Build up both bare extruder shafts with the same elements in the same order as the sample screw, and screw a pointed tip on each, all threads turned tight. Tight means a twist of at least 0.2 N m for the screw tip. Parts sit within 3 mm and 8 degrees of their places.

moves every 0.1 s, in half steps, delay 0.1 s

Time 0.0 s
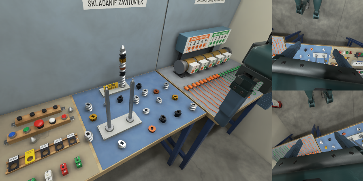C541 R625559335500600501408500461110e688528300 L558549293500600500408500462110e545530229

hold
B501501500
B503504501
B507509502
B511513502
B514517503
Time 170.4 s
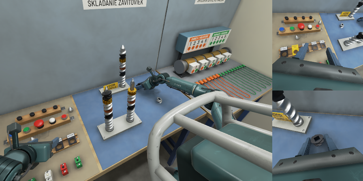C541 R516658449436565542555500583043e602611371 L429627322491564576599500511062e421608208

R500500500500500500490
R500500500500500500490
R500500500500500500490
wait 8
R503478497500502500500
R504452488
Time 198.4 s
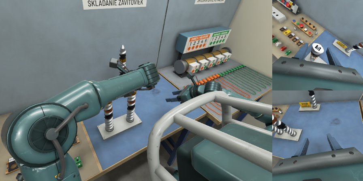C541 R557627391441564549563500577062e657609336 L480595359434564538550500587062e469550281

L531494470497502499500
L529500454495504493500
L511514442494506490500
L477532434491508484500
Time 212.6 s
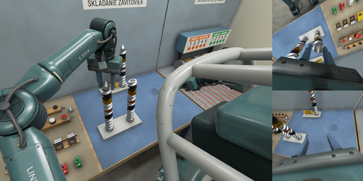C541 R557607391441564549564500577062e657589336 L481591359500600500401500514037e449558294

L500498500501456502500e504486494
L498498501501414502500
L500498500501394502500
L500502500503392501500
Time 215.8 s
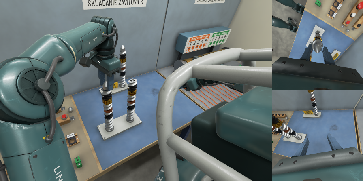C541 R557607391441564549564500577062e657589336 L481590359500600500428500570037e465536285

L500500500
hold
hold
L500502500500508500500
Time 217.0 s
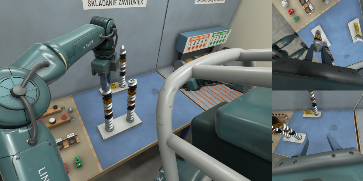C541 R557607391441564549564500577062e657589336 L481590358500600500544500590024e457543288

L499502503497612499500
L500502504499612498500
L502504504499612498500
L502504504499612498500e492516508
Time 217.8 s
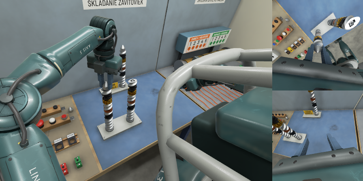C541 R557607391441564549564500577062e657589336 L481590358499600500590501457024e453550291

L504504505498612496500
L503504503497614497500e497514508
L503504503497612497500
L505504502497612497500
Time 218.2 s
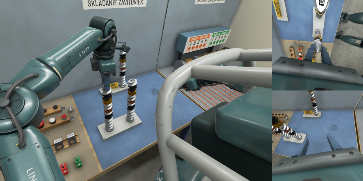C541 R557607391441564549564500577062e657589336 L480590358499600501529501404024e451553292

L505504502497614497500
L505504502497614497500
L505504502495612498500e505498502
L504504500495614498500
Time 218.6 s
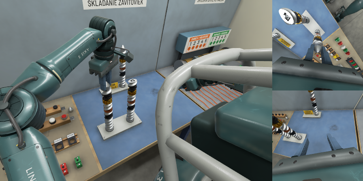C541 R557607391441564549564500577062e657589336 L480590359499600501440501420024e450556293

L504504500497612497500
L504504500497612497500e500510506
L504504500497612499500
L504504500497606499500
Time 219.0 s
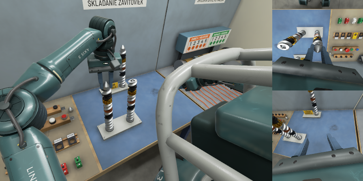C541 R557607391441564549564500577062e657589336 L481590359500600501402500479024e450557294

L503504501497568499500
hold
hold
hold
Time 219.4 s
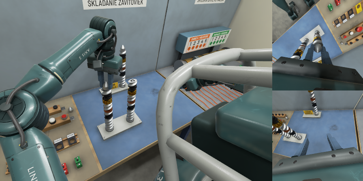C541 R557607391441564549564500577062e657589336 L481590359499600501405499530024e449559295

L503504501497500499513
hold
L502502499
hold
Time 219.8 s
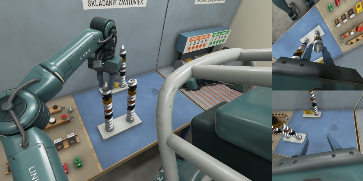C541 R557607392441564549564500577062e657589336 L481590359500600500405500530037e450559295

L500498500500474500500
L500500500503430501500
L500500500503398503500
L500500500501388502500
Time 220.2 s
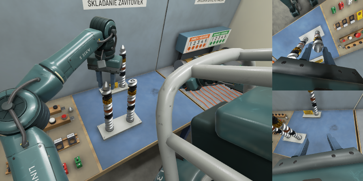C541 R557607392441564549564500577062e657589336 L481590359500600500400500507037e450558295

L500500500501386502500e506482493
L500500500501386502500
L500498500503386501500
L500500500503386501500
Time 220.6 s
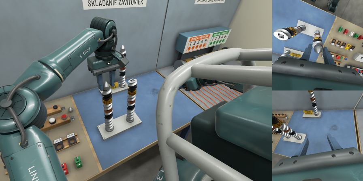C541 R557607391441564549564500577062e657589336 L481590359499600500435499424037e451555293

L500500500501388502500e505482491
L498500501501386502500
L500500500501386502500
L500500500501386502500
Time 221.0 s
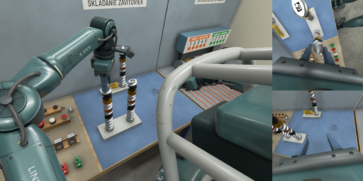C541 R557607391441564549564500577062e657589336 L481590359500600500512500401037e452551292

L500498500501386502500e511478491
L500500500503386501500
L500500500503386503500
L500500500501386502500
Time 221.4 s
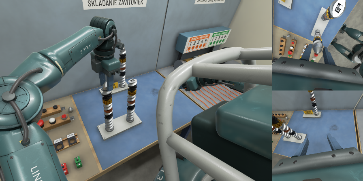C541 R557607391441564549564500577062e657589336 L481590359500600500576500435037e453548290

L500500500501388502500
L498500501501386502500e516478491
L500498500501386502500
L500498500501386502500
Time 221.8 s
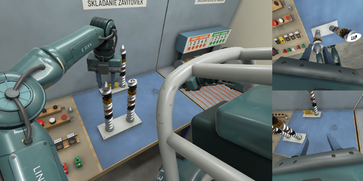C541 R557607392441564549564500577062e657589336 L481590359500600500599500512037e456544289

L500500500501386502500
L499500498501386502500
L500500500501386502500e524478490
L500500500501386502500
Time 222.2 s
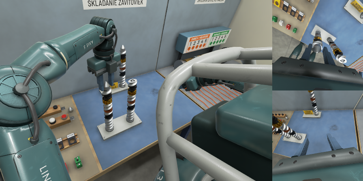C541 R557607391441564549564500577062e657589336 L481590359500600500548500587037e461539287

L500498500501410502500
L500500500501456502500
hold
hold
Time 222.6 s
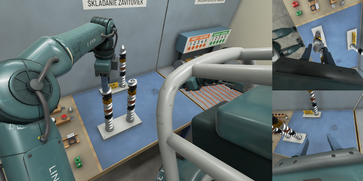C541 R557607391441564549564500577062e657589336 L481590359500600500499500600037e463537286

L500500500500502500463
hold
hold
hold
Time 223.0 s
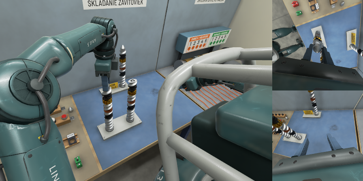C541 R557607391441564549564500577062e657589336 L481590359499600500499500600027e463537286

hold
hold
L501500502499524498500
L501500502499568498500
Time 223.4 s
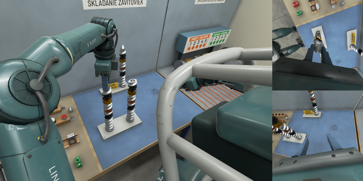C541 R557607391441564549564500577062e657589336 L481590359499600500506500600024e463537286

L501500502499602498500
L501500502499614498500
L501502502498614496500
L501502502497616499500e486520508
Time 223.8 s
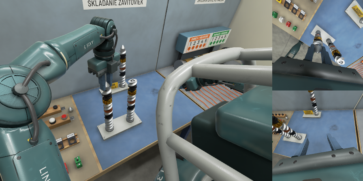C541 R557607391441564549564500577062e657589336 L481590358499600500566500575024e459540287

L501502502497616499500
L501502502499616498500
L501502502499616498500
L502502504499618498500e489518509
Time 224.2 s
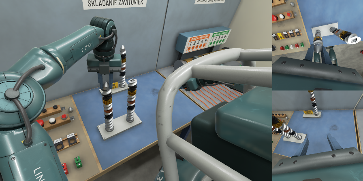C541 R557607391441564549564500577062e657589336 L481590358499600500600501501024e456545288

L502502504498616496500
L502502504498614496500
L502502504497616497500
L502502504497618497500e493518509
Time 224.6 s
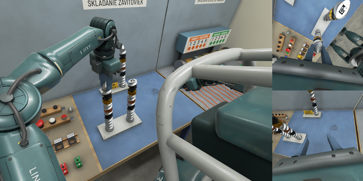C541 R557607391441564549564500577062e657589336 L481590358499600500568501426024e453548290

L503502503498616496500
L503502503498614496500
L503502501497616497500
L503502501497616497500
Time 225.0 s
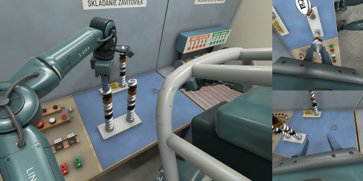C541 R557607391441564549564500577062e657589336 L481590359499600501480501402024e450553292

L503502501495616498500e499514509
L503502501495614498500
L503502501497616499500
L503502501497616499500
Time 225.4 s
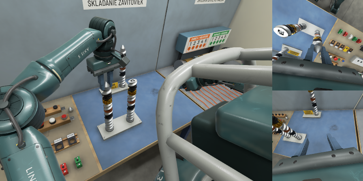C541 R557607391441564549564500577062e657589336 L481590359500600501420500441024e450555293

L503502501497616499500
L503502501497616499500e501510508
L503502501497592499500
L503502501497546499500
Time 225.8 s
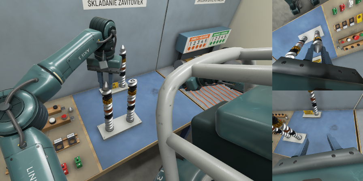C541 R557607391441564549564500577062e657589336 L481590359499600500402499518024e449559294

hold
hold
L503502501499502498512
hold
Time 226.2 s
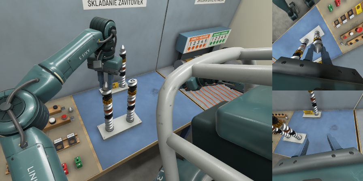C541 R557607391441564549564500577062e657589336 L481590359499600500404499529024e449559295

hold
L500500500500500500500
L500500500500492500500
L500500500501454502500
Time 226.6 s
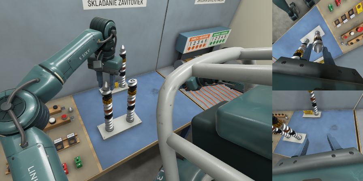C541 R557607391441564549564500577062e657589336 L481591359500600500404500529036e449559295

L500500500501412502500
L500500500503392501500
L498500501503386501500e503484492
L500500500501386502500
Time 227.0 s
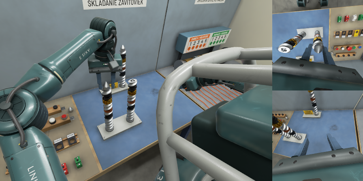C541 R557607391441564549564500577062e657589336 L481591359500600500406500467036e449558294

L500498500501386502500
L500500500501386502500
L498500501501386502500
L500500500501386502500e507480491
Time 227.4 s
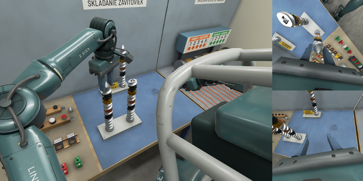C541 R557607391441564549564500577062e657589336 L481591359500600500462500408036e450555293

L500500500502386504500
L500498500502386504500
L500500500503386501500
L500500500503386501500
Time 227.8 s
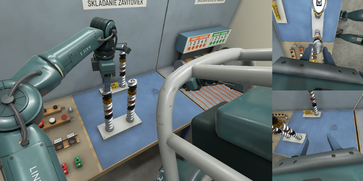C541 R557607391441564549564500577062e657589336 L481590359499600500543500410036e452551292

L500500500501388502500e511478491
L500500500501388502500
L500498500501386502500
L499500498501386502500
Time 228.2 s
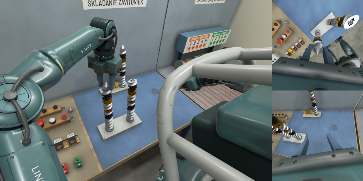C541 R557607392441564549564500577062e657589336 L481591359500600500596500471036e454547290

L500500500501388502500
L500500500501388502500e518478491
L500498500502388504500
L500498500502386504500
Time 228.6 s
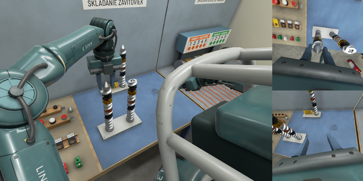C541 R557607391441564549564500577062e657589336 L481590359499600500580501561036e458542288

L500500500503386501500
L500500500503386501500
L500500500501394502500
L500500500500434500500
